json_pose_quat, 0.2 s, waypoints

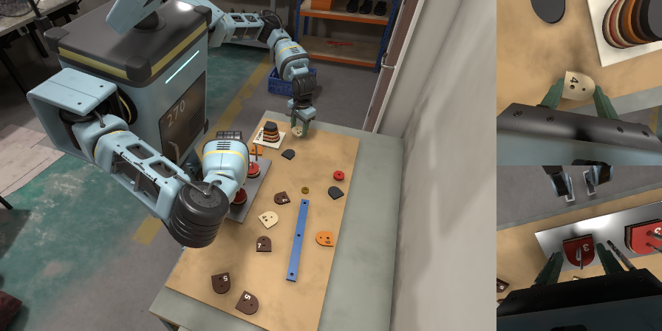R 254 -62 71, -1 0 -100, 2 100 0, 64. L 366 340 38, -1 -1 -100, -85 53 0, 55. Base. Camera 546 -603 840, -27 62 -73, 93 37 -4
{"right": {"position": [0.254, -0.062, 0.071], "rotation": [0.004, -0.008, -1.000, -0.001], "gripper": 0.064}, "left": {"position": [0.366, 0.340, 0.038], "rotation": [0.004, 0.484, -0.875, 0.002], "gripper": 0.055}, "base": [0.000, 0.000, 0.000]}

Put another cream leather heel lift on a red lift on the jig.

{"right": {"position": [0.255, -0.065, 0.112], "rotation": [0.001, -0.005, -1.000, 0.003]}, "left": {"position": [0.362, 0.327, 0.082], "rotation": [0.004, 0.433, -0.901, 0.001], "gripper": 0.046}}
